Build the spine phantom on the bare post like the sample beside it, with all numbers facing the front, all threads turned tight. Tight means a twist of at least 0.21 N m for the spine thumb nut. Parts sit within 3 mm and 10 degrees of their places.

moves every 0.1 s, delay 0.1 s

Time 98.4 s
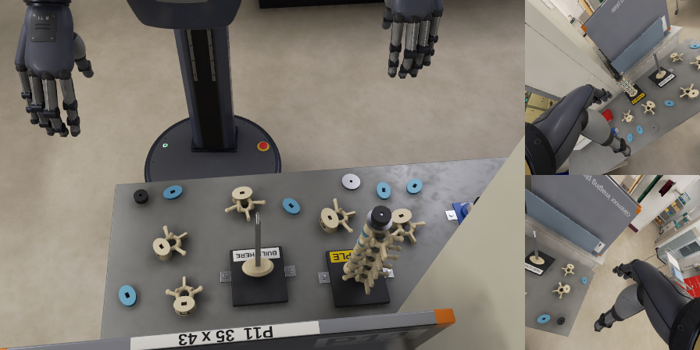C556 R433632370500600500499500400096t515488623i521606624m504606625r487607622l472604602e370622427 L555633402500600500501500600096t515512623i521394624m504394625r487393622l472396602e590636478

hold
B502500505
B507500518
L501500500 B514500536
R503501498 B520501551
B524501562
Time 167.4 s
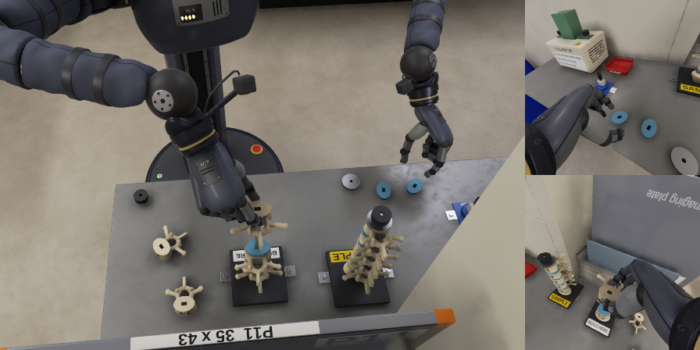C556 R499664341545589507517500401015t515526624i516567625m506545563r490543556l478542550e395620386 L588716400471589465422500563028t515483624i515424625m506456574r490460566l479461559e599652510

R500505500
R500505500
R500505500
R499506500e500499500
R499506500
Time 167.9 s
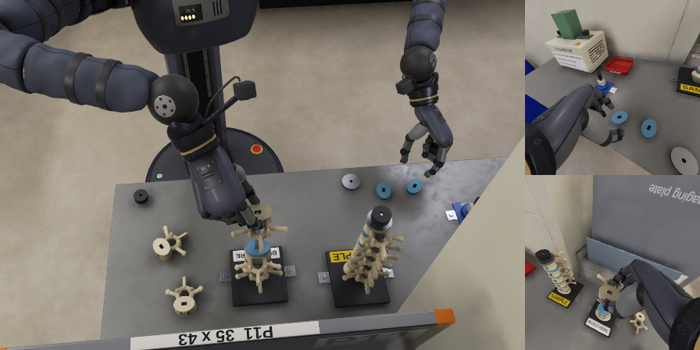C556 R499668341545589507517500401015t515526624i516567625m506545563r490543556l478542550e395621386 L588716400471589465422500563028t515483624i515424625m506456574r490460566l479461559e599652510

R500504501
R500505500
R500505500
R500504500
hold
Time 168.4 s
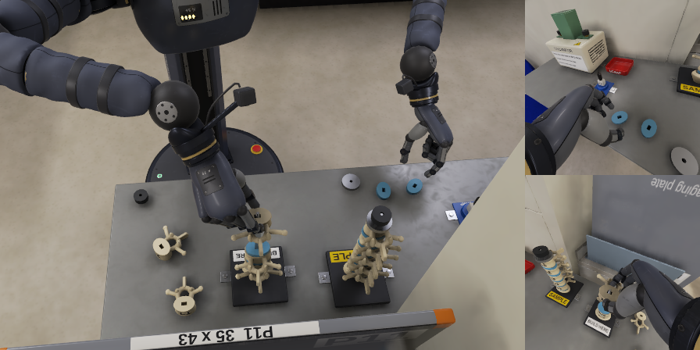C556 R499670341545589507517500401015t515526624i516567625m506545563r490543556l478542550e395622385 L588716400471589465422500563028t515483624i515424625m506456574r490460566l479461559e599652509

Rt502515496
hold
hold
R500507500 L501502496
R500516500 L503505492
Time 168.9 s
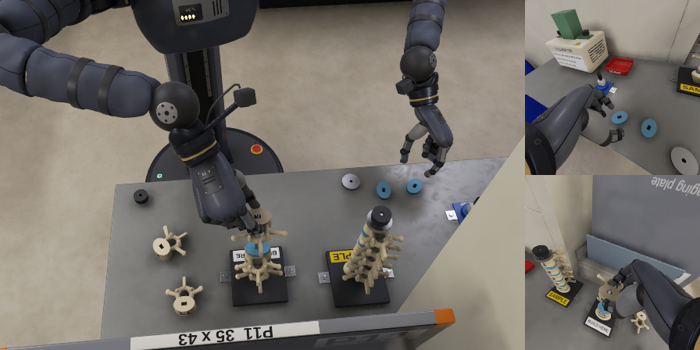C556 R499671341545589507517500401015t516526624i516567625m506545563r490543556l478542550e395623385 L588716400471589465422500563028t515483624i515424625m506456574r490460566l479461559e599652509

R500528500 L503512489
R500535500e502514496 L502518489500501500500
R500536500e502514496 L502520493
R500531501e503514496 L501518497
R500522501e503511497 L500514500
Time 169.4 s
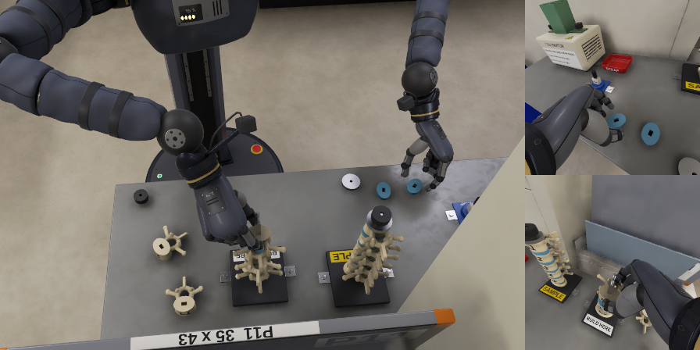C556 R499686341545589508517500401015t516526624i516567625m506545563r490543556l478542550e396628384 L589724395471589465423500564028t515483624i515424625m506456574r490460566l479461559e599655504

R500515501 L500509500
R499507500
hold
R500500500
hold
Rt501511498i501489498 L500501500t499496500i500503500
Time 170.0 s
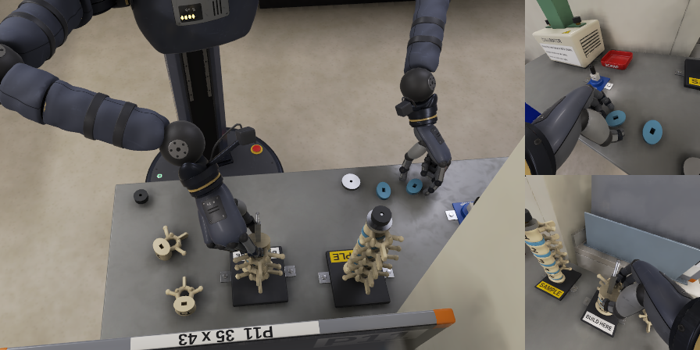C556 R499692341545589507517500401015t516526624i516568625m506545563r490543556l478542550e397632383 L589727395471589465423500564028t516483624i515424625m506456574r490460566l479461559e599656503

Rt500504499i500496499 Lt499488500i500511500
Rt500499500i500501500 Li500511500
Rt500498500i500502500 Lt499488500i500511500
Rt500497500i500503500 Lt499496500i500503500
Rt500496500i500503500 Lt500495498i501504498m500500499r500500499l500500499
Lt500492497i502507497m500500497r500500497l500500497
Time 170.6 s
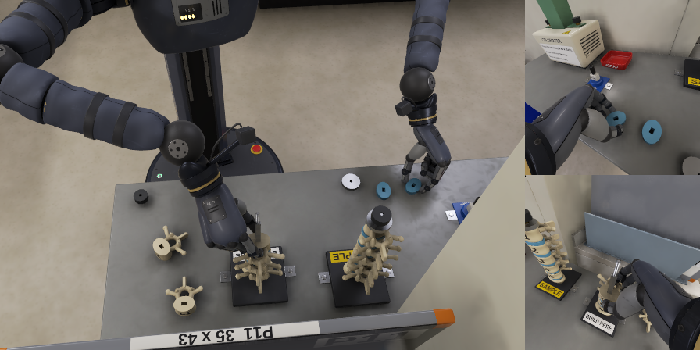C556 R499692341545589507517500401019t516523624i515571625m506545563r490543556l478542550e397632383 L589727395471589465423500564017t516476625i515432626m506456574r490460566l479461559e599656503

Rt500497500i500502500m500499505r500499502l500500503 Ll501500497
Rm500499506r500497503l500499503 Lt500490498i501508499m500500497r500500497
Rr500497503 Lm500500497r500500497l501499497
Rr500499503 Lm500500497
Rt500499500m500500502r500500502l500500502 Lm500500497r500500497
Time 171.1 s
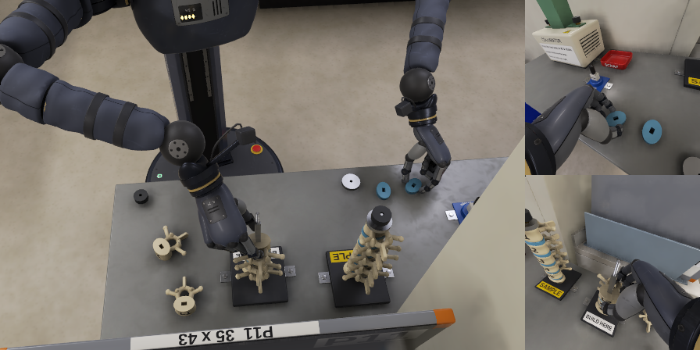C556 R499692341545589507517500401023t515520624i515573625m506544568r490540559l478541553e397632383 L589727395471589465423500564016t516475624i516433625m507456569r490460561l480461555e599656503

Ri500501500m500500504r500500502l500500503 Lm500500497r500500497l500500498
Rr500500502
Rr500500502 Lm500500497r500499497l500500498
R500499500m500500501r500500502l501500501 L500499500
R499494499r500500502 L500492500
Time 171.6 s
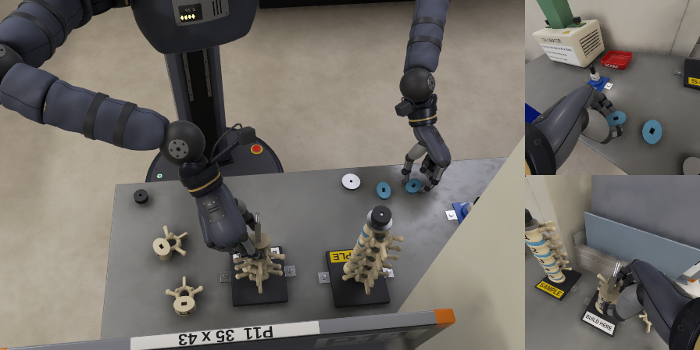C556 R499692341545589507517500401024t515519624i515574625m506544572r490540562l478541556e396632383 L589727395471589465423500564016t516475624i516433625m507456565r491459558l479460552e599656503

R496488499501499500500m500500501r500500502l501500501 L497482498500501500500t500492498m500499498r499499499l500499499
R486485498500494500500m500500501r500500502l500500501 L488469492500503500500t500495499i500505499m500499500r499498500l500499500e501491498
R475486498500489500500m500500501r500500502 L478461486500505500500m500500502r499499502l500499501e501489490
R468491498500482501500m500500501r500500502l500499501 L468458480500507500500m500501503l500500502
R468494499500475501500 L463460477500508500500m500501503r500501502l500500502
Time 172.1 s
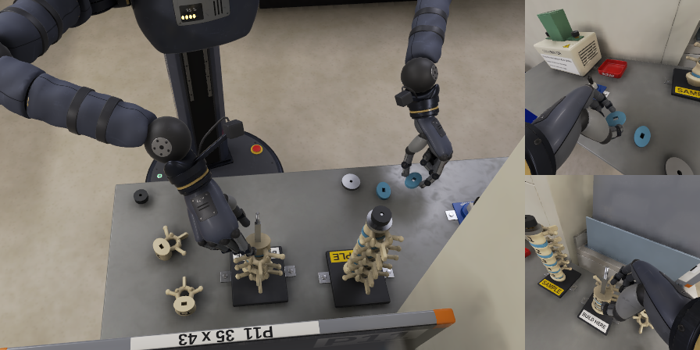C556 R494686341544589511525500403025t515519624i515575625m506543573r490540565l478541558e390630385 L585716392470589466426500567016t515475624i515433626m507455564r490458557l479459552e599653502

R471498501499472501500 L460462475500509500500
R473502503499470501500l501500501e478530504 L460463474500509500500
R474507506499469501500 L459462474500510500500
R474510508499469501500l501500501 L457462474500511500500e495487464
R476511509499469501500l500499501 L456463473500511500500e492486463
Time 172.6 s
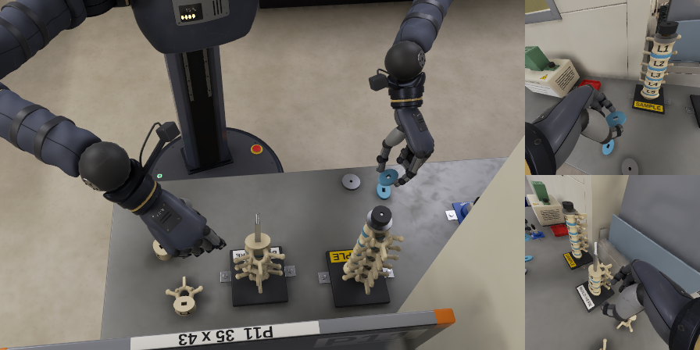C556 R478686343531590529568500427025t515519624i515575625m506543574r490540566l479540559e377640388 L564695380465589471437500578016t515475624i515432626m507456567r490459559l478459554e598649487

R478513510498468501500 L457463473500511500500e488485459
R479515509498468501500 L456464473500511501500e486485460
R480517509498469501500 L456464472500511501500e483484460
R480517508499469500500 L455466472500511500500
R481517507499469500500 L454468471499512500500
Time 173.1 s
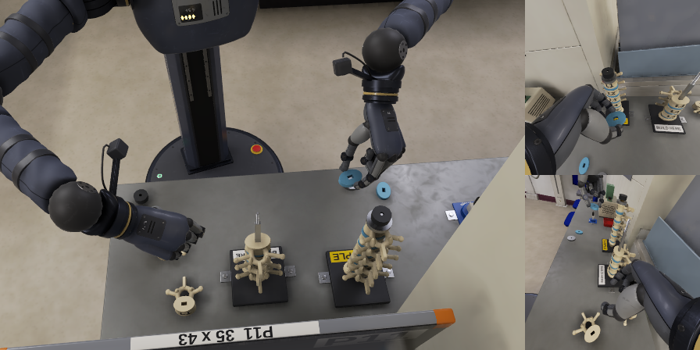C556 R463694348508592539598500481025t515519624i515575625m506543574r490540566l478539560e380651386 L538674364459589481457499590016t515475624i515432626m507456567r490459559l478459554e589640461

R482517505498468500500 L453471470499512500500
R483517503498469500500 L452474468500511500500e467486458
R485518501498469500500 L452481469500511500500t501495500m500500501r500500501l501501501e465488461
R485518499498470500500e530501493 L454489470499510500500e464494465
R488517499499474500500e528500494 L462499477499508500500e470501472
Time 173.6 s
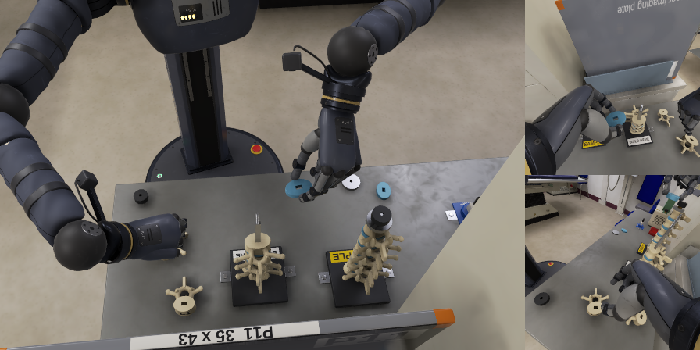C556 R453704350487593535593499537025t515519624i515575625m506543574r490540566l478539560e393655382 L512660348456589490477499597016t516476625i515433626m507456567r490459560l479460554e572634440

R491515498499478500500 L472504484499505501500t501493498i501507498e479502482
R494514499499485500500 L483507492t501494499i501506499m500499499r500500499l500499499e487504488
R497512500499491500500 L491507497t501495499i501505499e493504493
R498508500 L496504499i500504499m499500500e498501498
R499504500500498501500 L498502500500500500500i500505499m500500501r500500501l501500501
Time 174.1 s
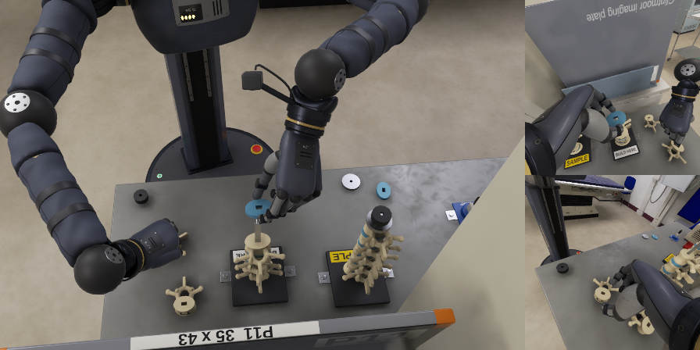C556 R449711349478593528578500563025t515519624i515575625m506543574r490540566l478539560e401656381 L501663341455589492483500599016t516476625i515433626m507456567r490459559l478459554e565635434

hold
R501499500500500500500
hold
hold
L501502501
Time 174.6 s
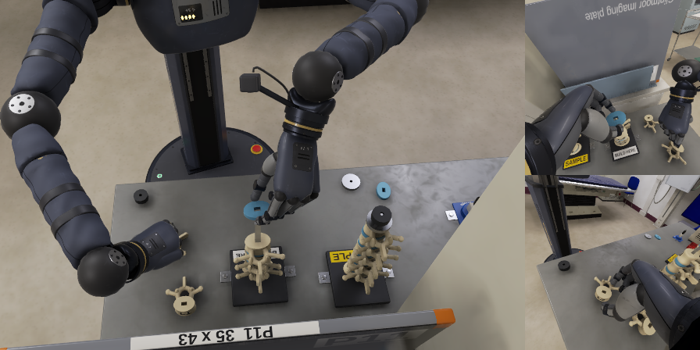C556 R449712349477593528577500563025t515519624i515575625m506543574r490540566l478539560e402656381 L500663341455589492483500599016t516476625i515432625m507456567r490459561l479460555e565635434

L501504500
L500505500
L500505500
L500506501
L500506501
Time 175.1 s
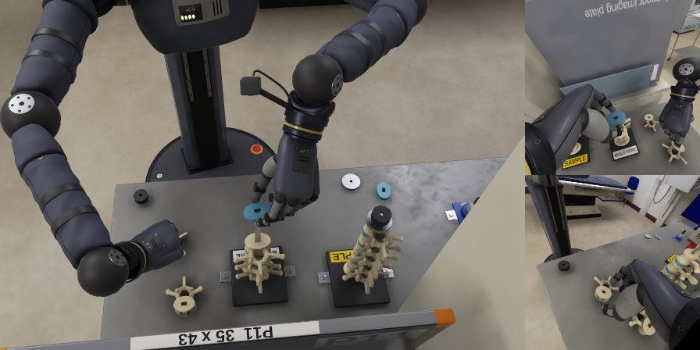C556 R449712349477593528577500563025t515519624i515575625m506543574r490540566l478539560e402656381 L500665341455589492483500599016t516476625i515432625m507456567r490459561l479460555e566636434

L500505500
L500505500
L500505500
L500505500
L500505500
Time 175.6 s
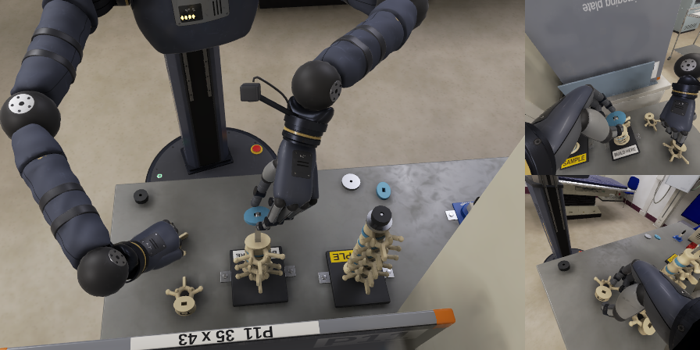C556 R449712349477593528577500563025t515519624i515575625m506543574r490540566l478539560e402656381 L500668341455589492483500599016t516475625i515432625m507456567r490459561l479460555e566638434

L500506500
L500506500t499495499
L501505501
L501505501
L500505500
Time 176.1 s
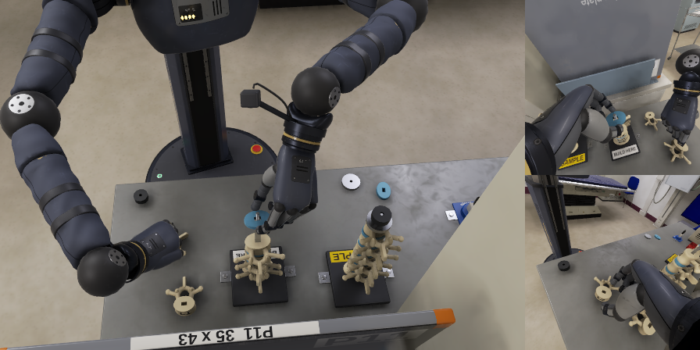C556 R449712349477593528577500563025t515519624i515575625m506543574r490540566l478539560e402656381 L500671341455589492483500599016t516475625i515432625m507456567r490459561l479460555e566639434

L499505500
L499505500
L500505500
L500503500
hold
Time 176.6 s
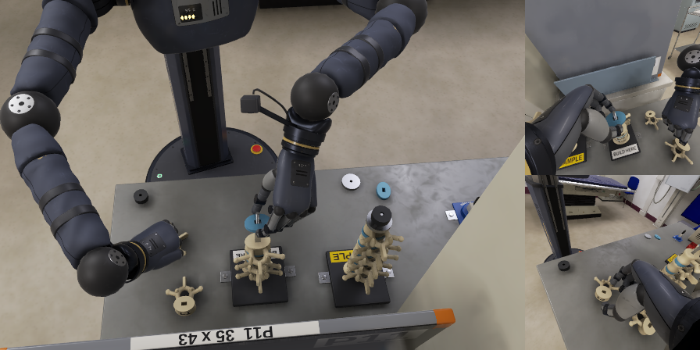C556 R449712349477593528577500563025t515519624i515575625m506543574r490540566l478539560e402656381 L500674341455589492483500599016t515475625i515432625m507456567r490459561l479460555e566641434

L500500501
hold
R500500501
R501502504 L500504500
R502504507500501500500 L500510500
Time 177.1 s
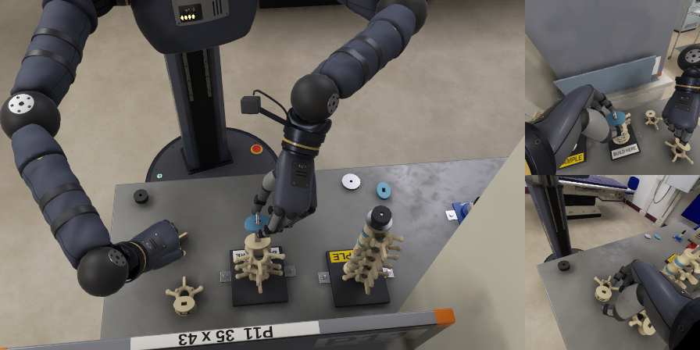C556 R449712349477593528577500563025t515519624i515575625m506543574r490540566l478539560e401657381 L500674341455589492483500599016t515475625i515432626m507456567r490459561l479460555e566641434

R502510509500502500500 L500517500
R503517510 L500523500
R502520508500501500500 L500525501e501510500
R501519504 L501522500e501508500
R500515501 L501516500e501505500
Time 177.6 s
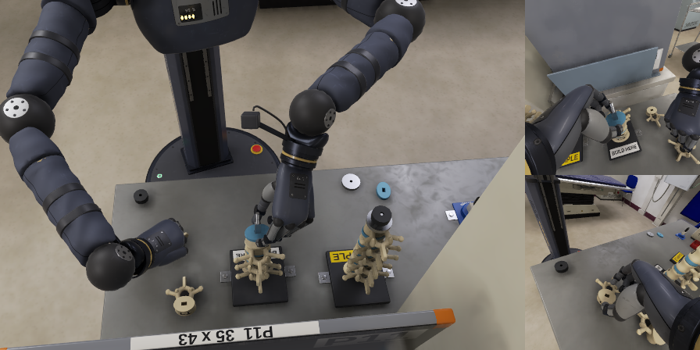C556 R450719353478593528579500562025t515519624i515575625m506543574r490540566l478539560e398661382 L500685341455589492483500599016t515475625i515432626m507456567r490459561l479460555e567646434

R500510501 L500512501e500504500
R500504500 Le500502500
R500501500 L500501500
hold
hold
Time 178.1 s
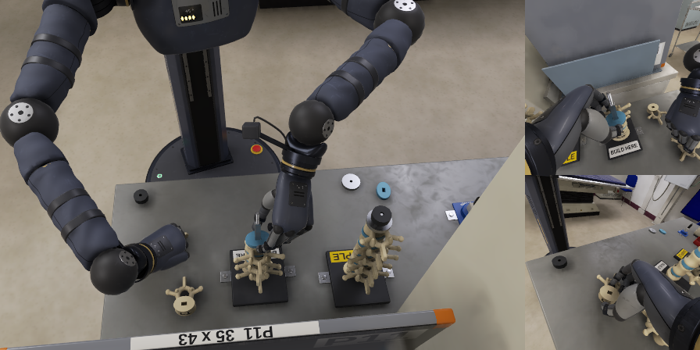C556 R450723353478593528579500562025t515519624i515575625m506543574r490540566l478539560e399662382 L500689341455589492483500599016t515475625i515432626m507456567r490459561l479460555e567647434

Rt500502500i500498500 Lt501496499i501505499
Rt500510500i500490500 Lt500498500i500502500
Rt500511500i500489500 Lt500501500i500499500
Rt499510500i500488500 Lt500502500i500498500
Rt500499500i500498499 Lt500503500i500497500
Rt500506498i501492497m500500499r500500498l501500498 Lt500504500i500496500
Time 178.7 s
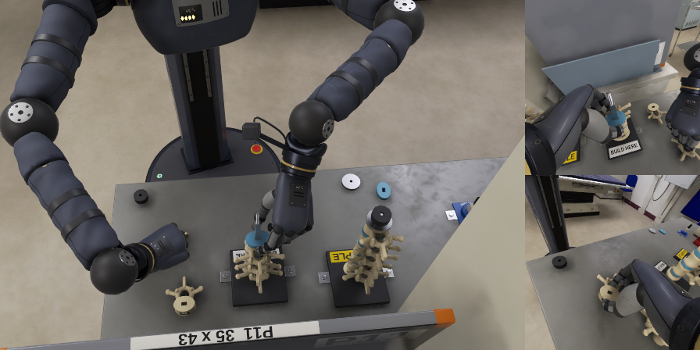C556 R450723353478593528579500561015t515525625i515568626m506543574r490540566l478539560e399662382 L500689341455589492483500599019t515477625i515430626m507456568r490459561l479460555e567648434

Rt501512496i502487495m500500497r500500497 L500500500t500504500i500495500m500500502r500500502l500500502
Rt501516496i502486496l501500497 Lm500501504
Rt501516496m500500497r500500497l501500497 Lm500501505
Rm500500497r500500497 Lm500500504r500500502l500500502
Ri502486496m500500497r500500497l501500497 Lr500500502
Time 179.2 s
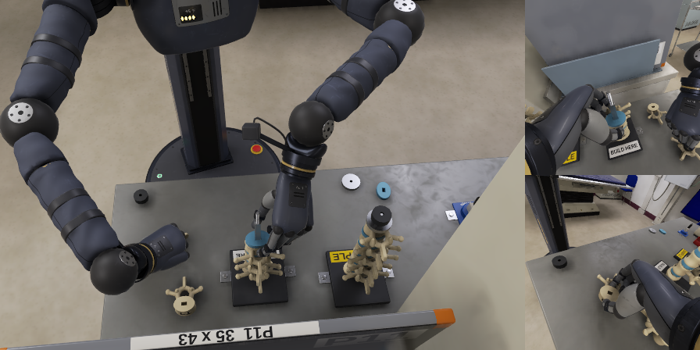C556 R450723353478593528579500561014t515525624i515567625m506544570r490540563l479539556e398662382 L500689341455589492483500599025t515481625i515425626m507457572r490459563l479460557e567648434

Rm500500497r500500497 Li500501500m499500502r500500502
Ll500501501
Rm500500497r500501497l500501498 Lr500501501
Lr500501501
Rm500500497 Lt500501500i500498500l501501501
R501492500500501500500m500501498r500501498l500501499 L503496501t500502500
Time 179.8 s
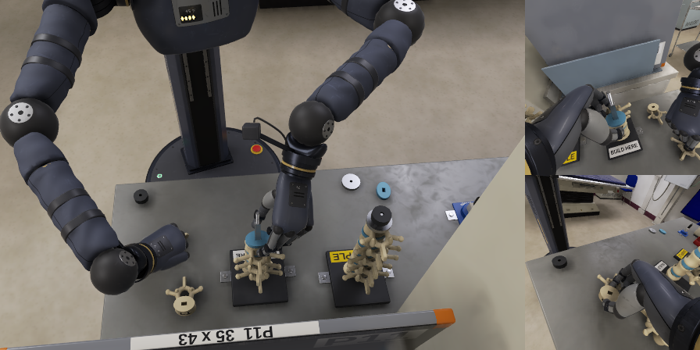C556 R450723353478593528579500561014t515526624i515567625m507544565r490540558l479540552e398662382 L500689341455589492483500599025t515481625i515425626m506457574r490460565l478461559e567648434

R502483499500503500500 L507492503500499500500
R506469496500509500500e491483500 L516490510500495500500
R510457493500516500500m500501499r499502499l500501499 L526492519500490500500
R516450490500523500500 L534499530500483500500
R519450488500528500500 L538506538500478500500
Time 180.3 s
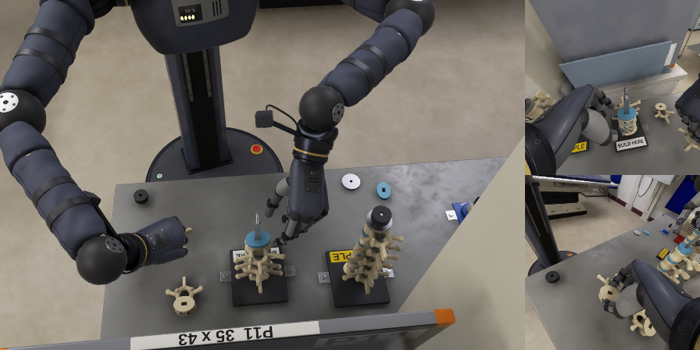C556 R455706350485593533591500542015t515526624i515567625m507545563r490542556l478542551e394654382 L511686349457589486469500595028t515483625i515424626m506457574r490460566l479461560e576645442

R519452487500531500500e483479503 L539512541500475500500
R517455488500531500500e481478504 L539516541501473500500
R516459489500531499500e481479505 L539518540501473500500
R516462490500531499500e483480505 L541520538501473500500
R516463491500531500500 L542519536500473500500
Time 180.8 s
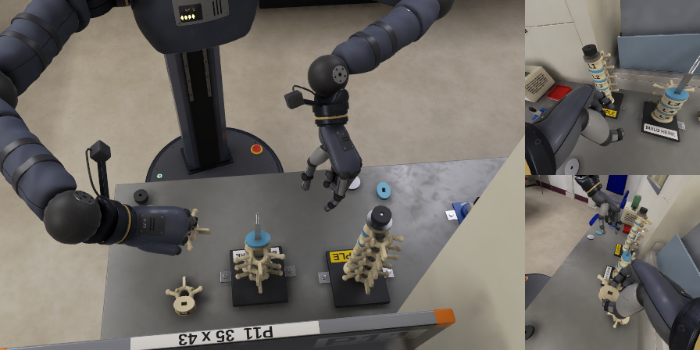C556 R464684345503593536600500493015t515526624i515567625m507545563r490543556l478542551e387645384 L530693367466589469432500573028t515483625i515424626m506457574r490460566l479461560e587648456

R517465492500531500500 L543520535501474499500
R518468494500532500500 L543521535501474499500e511508524
R518470495500532500500 L543522534501475500500e509506523
R519473497500531500500 L541523532501476500500e508508522
R521476499500531500500 L538525530501477500500e506510519
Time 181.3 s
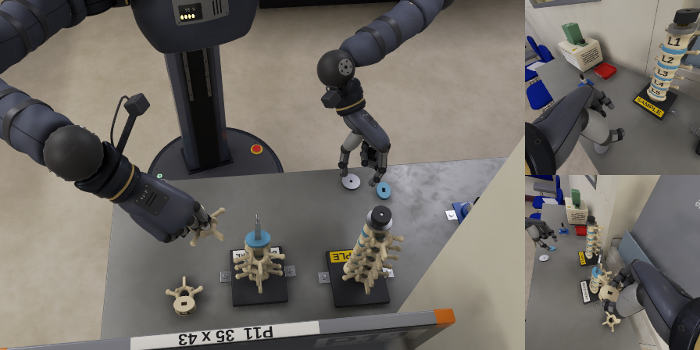C556 R475666341523593527576500435015t515526624i515567625m507545563r490543556l478542551e380631388 L556705387486589456405500530028t515483625i515424626m506457574r490460566l479461560e594653472

R525478500500531499500 L531523525500481500500e504508515
R528482501500531499500 L523522520500486499500
R530486502500530500500 L514519512501491499500
R532491503500529500500e534468503 L507514506501496500500
R529497503500524500500e534475502 L502509502
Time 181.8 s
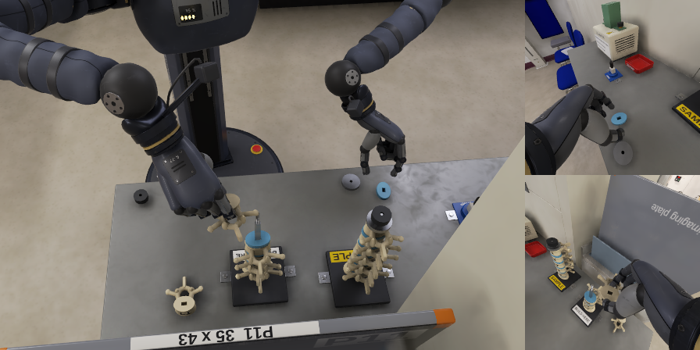C556 R489657341533593513536500407015t515526624i515567625m507545563r490543556l478542551e387617389 L567715396497589455400500507028t515483625i515424626m506457574r490460566l479461560e596657477

R525501503500518500500e531484501 L500503501500499500500
R517504502500511499500e522492500 L499500500
R510505501500506499500
R504504500
hold
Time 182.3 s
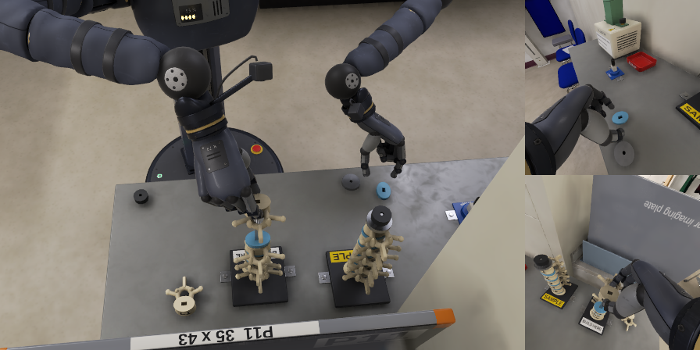C556 R499658341536593504513499401015t515526624i515567625m507545563r490543556l478542551e401609390 L567716396497589455400500506028t515483625i515424626m506457574r490460566l479461560e595658477

hold
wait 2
R499501500
R499503501501499501500
R500505501
R500505500500500500500
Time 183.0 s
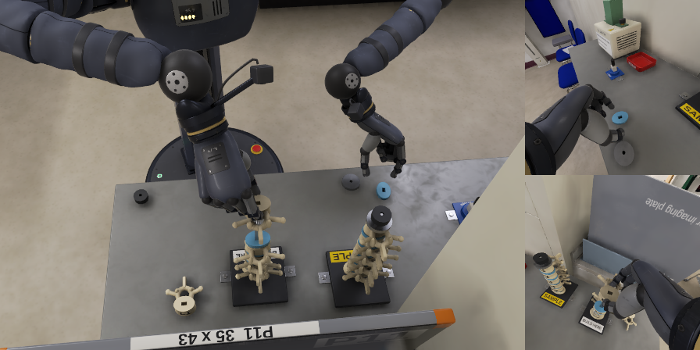C556 R499660341535593505513501401015t515526624i515567625m507545563r490543556l478542551e402610389 L567716396497589455400500506028t515483625i515424626m506457574r490460566l479461560e595658477

R500505500
R500505500
R500505500
R500505500
R500505500
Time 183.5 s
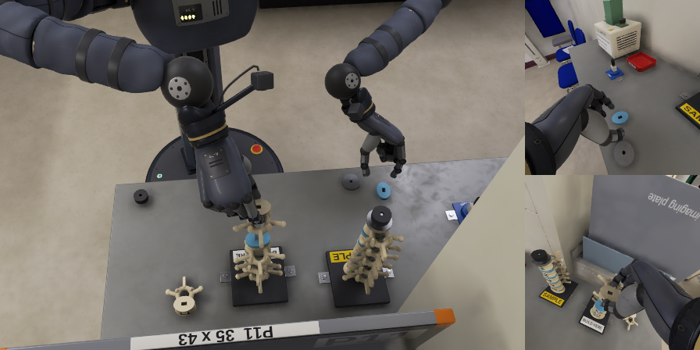C556 R499663341535593505513500401015t515526624i515567625m507545563r490543556l478542551e402611389 L567716396497589455400500506028t515483625i515424626m506457574r490460566l479461560e595658477

R500505500
R500505501
R499505501
R499505500
R500505500
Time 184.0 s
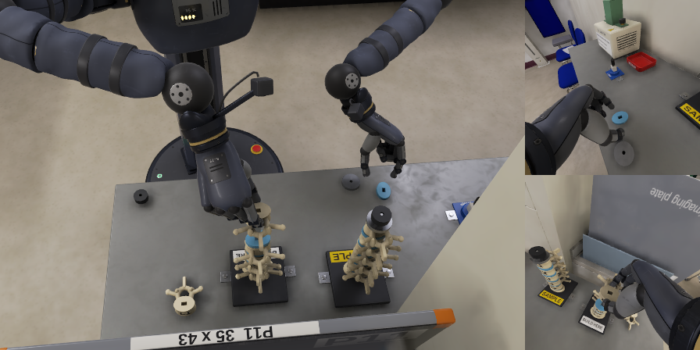C556 R499666341535593505513500401015t515526624i515567625m507545563r490543556l478542551e402613388 L567716396497589455400500506028t515483625i515424626m506457574r490460566l479461560e595658477

R500505500
R500505501
R500505501
R500505500
R500506500
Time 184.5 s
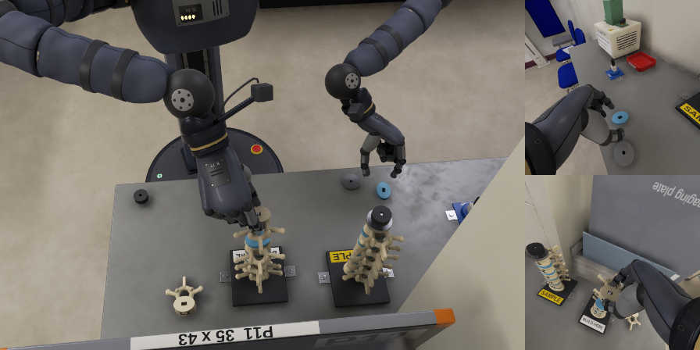C556 R499669341535593505513500401015t515526624i515567625m507545563r490543556l478542551e402614388 L567716396497589455400500506028t515483625i515424626m506457574r490460566l479461560e595658477

R500505500
hold
hold
hold
R500506500 L503502497500501500500
R500515500e502504498 L507505494
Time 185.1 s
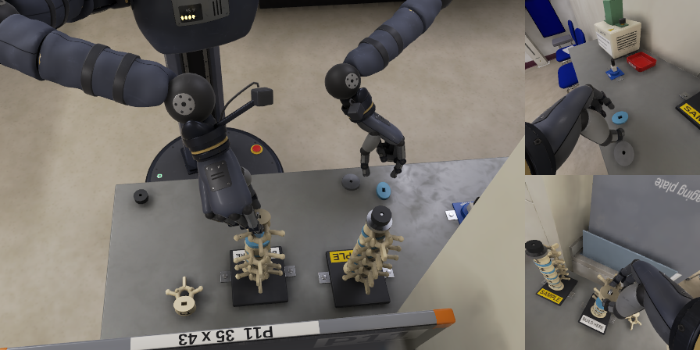C556 R499671341535593505513500401015t515526624i515567625m507545563r490543556l478542551e402615387 L567716395497589455400500507028t515483625i515424626m506457574r490460566l479461560e595658477

R500523500e502506497 L509512493500501500500
R500525500e502509496 L508518493500501500500
R500521500e501508497 L505520495500501500500
R500515501 L503518498
R500507501 L501514500
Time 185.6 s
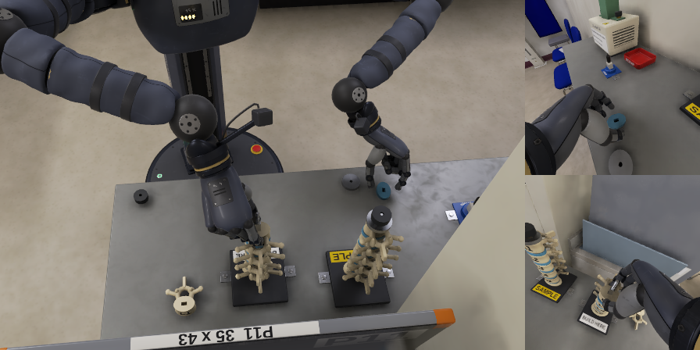C556 R499681341535593505513500401015t515526624i515567625m507545563r490543556l478542551e403618386 L571724392496589455400500508028t515483625i515424626m506457574r490460566l479461560e595660477

L500508500
L499504501
hold
Lt499500500
L500501500
Rt501512497i502490498 Lt499495500i500505500
Rt500504499i500496499 Lt499488500i500513500
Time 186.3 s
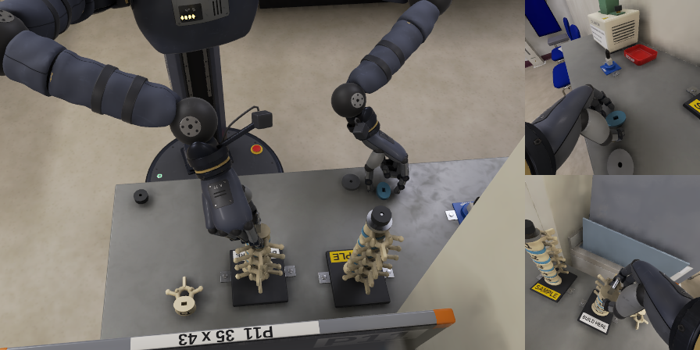C556 R499683341535593505513500401015t515526624i515567625m507545563r490543556l478542551e403619385 L571727393496589455400500508027t516483625i515424626m506457574r490460566l479461560e595662477

Rt500499500i500501500
Rt500497500i500502500 Lt499488500i500513500
Rt500496500i500503500 Lt499498499i500505499
Rt500496500i500503500 Lt500494498i501509497m500500498r500500499l500499499
Ri500503500 Lt500491497i501511496m501500497r500500497l501500497
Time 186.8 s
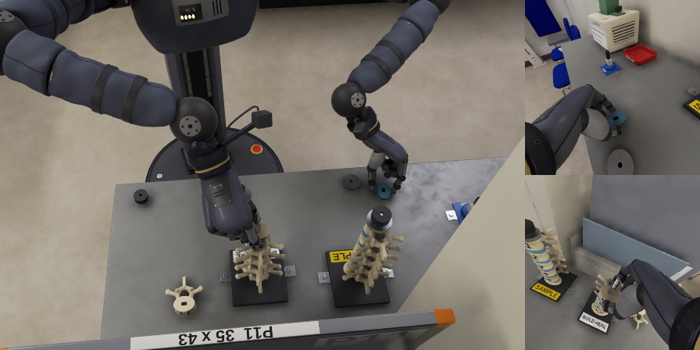C556 R499683341535593505513500401019t515523624i515570625m507545563r490543556l478542551e403619385 L571727392496589455400500508016t515475626i515432627m506457574r490460566l479461560e595662477

Rt500498500i500503500m500499505r500498503l500499501
Rm500499506r500498506l501498505 Li501509498m500500497r500500497l501500497
Rt500499500m500500506r500499505l500499504 Lm500500497r500500497l500500497
Rm500500506r500500503l500499503
Rm500499505r500500502l501498503 Lm500500497r500500497l500500498
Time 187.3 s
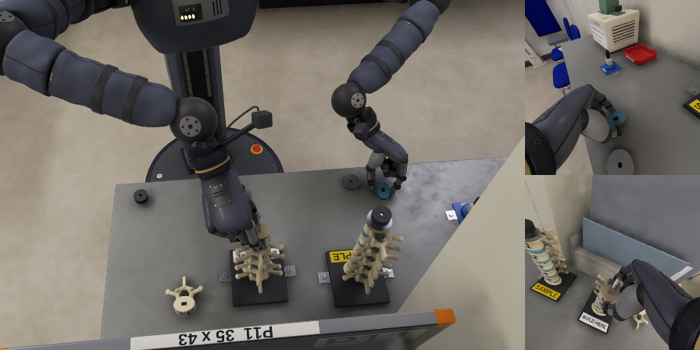C556 R499683341535593505513500401024t515520624i515574625m507544568r490541561l479540555e403619385 L571727392496589455400500508016t516476625i515434626m506457570r490460562l479461556e595662477

Rm500499504r500500502l501498503 Lm500500497r500499497l500499498
Rr500500502
Rr500500502 Lm500500497r500499498l500499498
R500499500r500500502l500501501 L500500500
R499494500r500500502 L499492499500501500500m500500497r499499498l500499499
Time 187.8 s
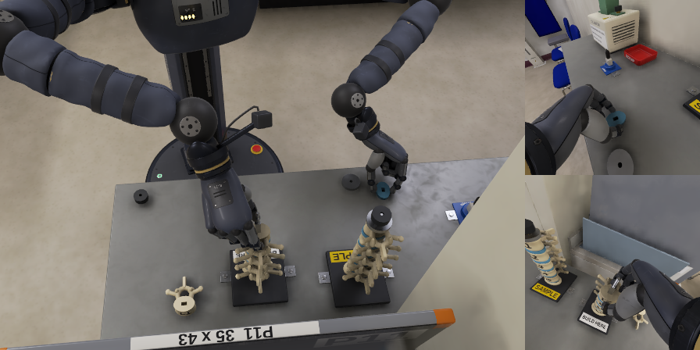C556 R499683341535593505513500401024t515520624i515574625m507543574r490541564l479538558e403619385 L571727392496589455400500508016t516476625i515434626m507456565r490459558l479460552e595662477

R497489499l500501501 L497482498500503500500
R488487498 L491469492500507500500t500493498i501507498m500499499r499498499
R477487497 L483459486500512500500t500495499i501505499m500499501r500499501l500500501e502482497
R467491495 L474454479500518500500m500500503r500500502l501500502e500479492
R461499492 L469454474500521500500m500500503r500501503e498479488
